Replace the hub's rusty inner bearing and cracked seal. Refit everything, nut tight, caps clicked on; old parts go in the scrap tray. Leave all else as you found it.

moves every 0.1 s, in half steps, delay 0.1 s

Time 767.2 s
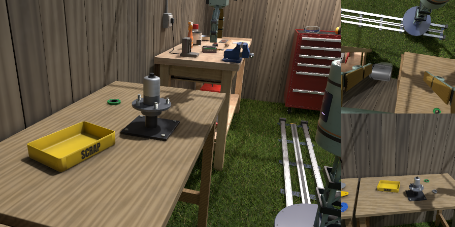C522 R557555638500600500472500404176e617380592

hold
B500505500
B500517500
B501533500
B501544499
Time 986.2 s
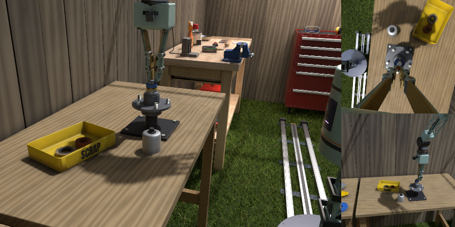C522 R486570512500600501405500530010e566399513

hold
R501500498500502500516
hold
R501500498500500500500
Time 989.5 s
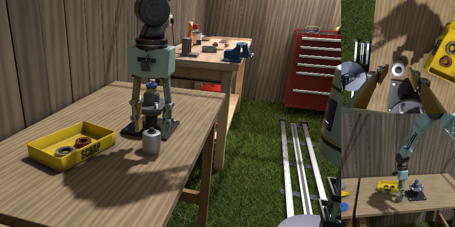C522 R486599465501600500405501530074e553419482

hold
R500500500
R500502500
R500516500
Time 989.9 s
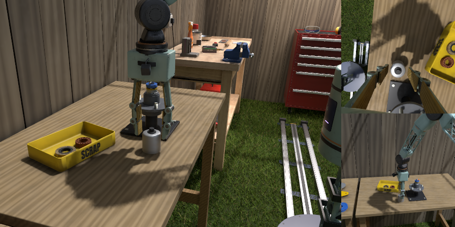C522 R486600465500600500405500530074e552420482

R500534500
R500534500
R500518500
hold
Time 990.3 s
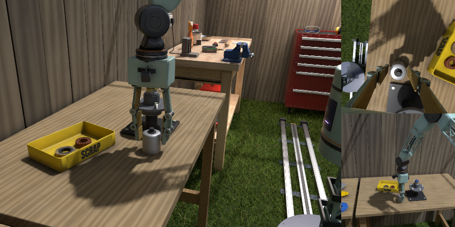C522 R486606465501600500405501530074e550423482

hold
hold
R500500500500500500460
R500500500500500500460
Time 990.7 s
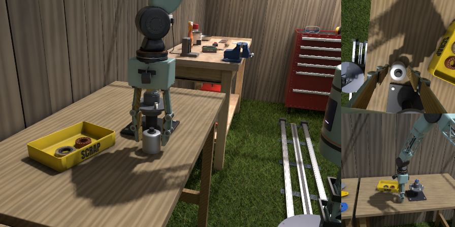C522 R486606465500600500405500530074e550424481

R500500500500500500460
R500500500500500500460
R500500500500500500460
R500500500500500500490
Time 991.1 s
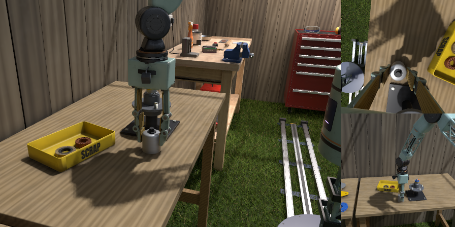C522 R486606465500600500405500530057e550424481

R500498500500500500490
R500488500500500500490
R500470500
R500438500
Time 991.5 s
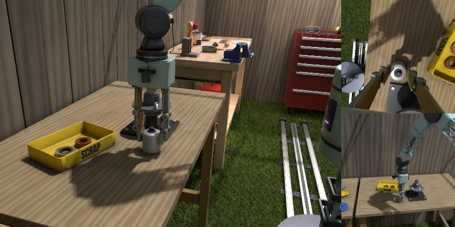C522 R486605465500600500405500530057e550423482

R500412500
R501396498
R500396500
R498398511
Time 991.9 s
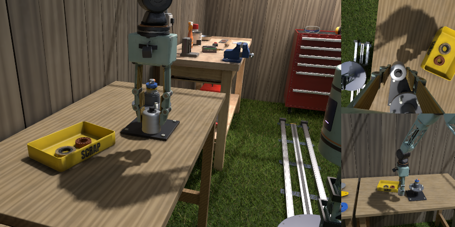C522 R486586465499600500405499530057e558412484

R497400524
R497410545
R496422565
R495442583
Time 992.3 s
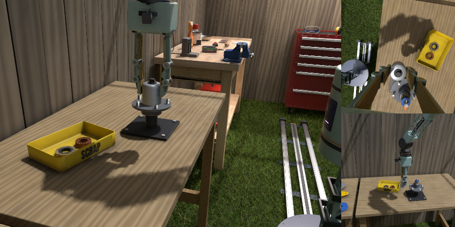C522 R486566471499600500405499530057e568401489

R494456594
R493466598
R493468598
R494476594
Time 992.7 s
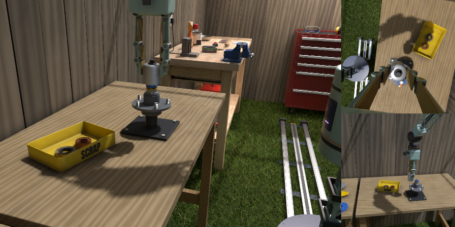C522 R485558488500600499405500530057e572395501

R495490580
R496510554
R498520527
R499518509
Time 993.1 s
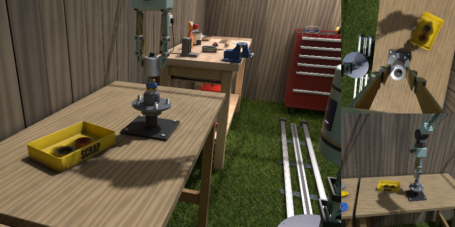C522 R484555505500600498405501530057e573394510

hold
hold
hold
R498518499
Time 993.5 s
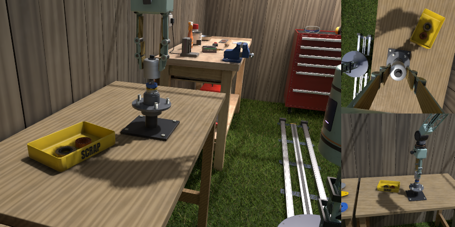C522 R484557506500600500405500530057e572394510

R498538499
R498558499
R500564500
R500554500
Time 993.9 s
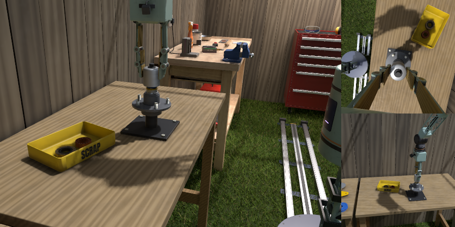C522 R483566506501600500405501530057e568398510

R500538500
R503522499
R503524502
hold
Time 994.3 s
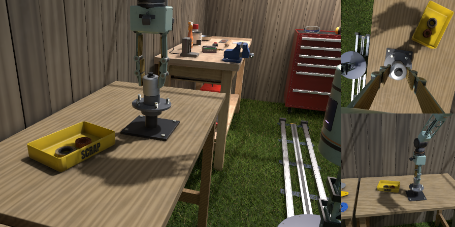C522 R483573506500600500405500530057e564402510

R500512500
hold
hold
R500504500
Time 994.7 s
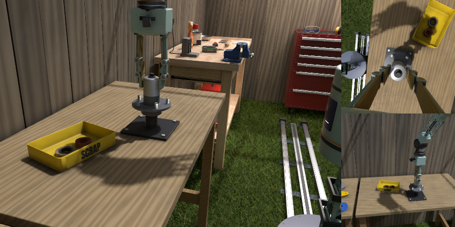C522 R483574506500600500405500530057e563403510

R500496500
hold
R500494500
hold
hold
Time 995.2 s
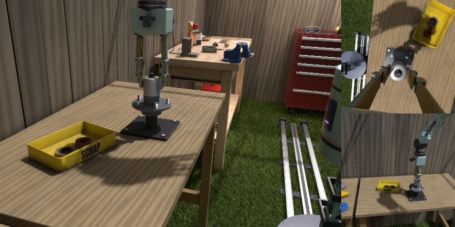C522 R483574506500600500405500530057e563402510

R500496500500500500521
hold
hold
hold
hold
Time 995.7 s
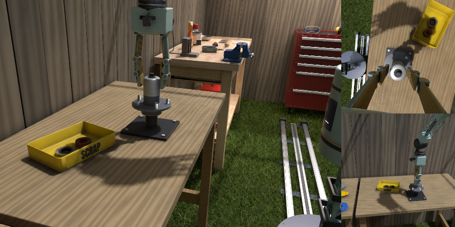C522 R483573506500600500405500530077e564402510

hold
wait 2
R500486500500500500532
R500468500
R500438500
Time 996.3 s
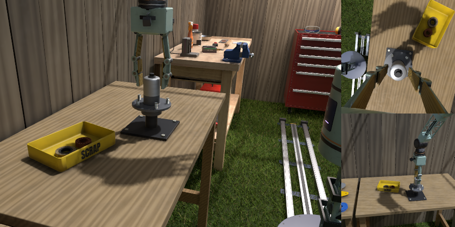C522 R484573506500600500405500530078e564402510

R500420500
R500406500
R500404500
R498406499
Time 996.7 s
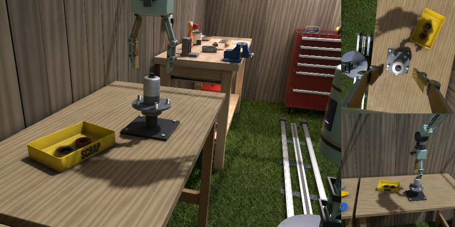C522 R484559506499600500405499530109e573394510

R500410500
R500432500
R498456499
R498484499
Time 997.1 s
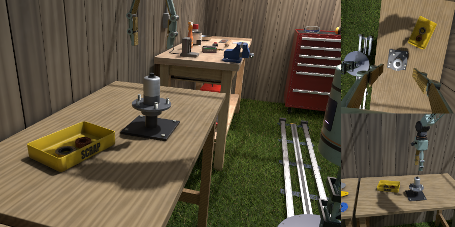C522 R483540506499600500405499530110e581387511

R500496500
hold
hold
hold
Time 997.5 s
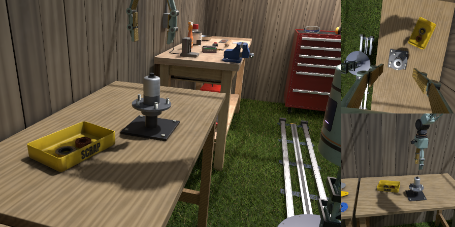C522 R484536506500600500405500530110e582386511

hold
hold
hold
hold
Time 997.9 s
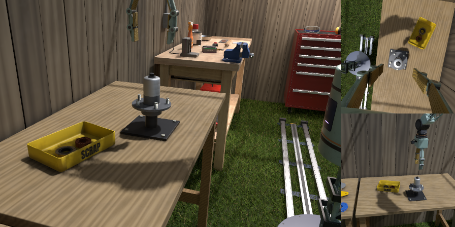C522 R484536506500600500405500530110e582386511

hold
hold
hold
hold
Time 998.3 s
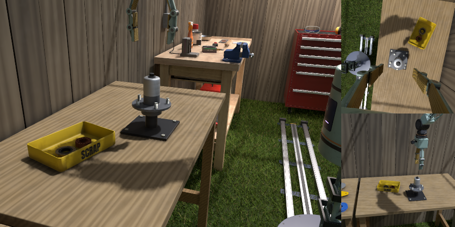C522 R484536506500600500405500530110e582386511

done
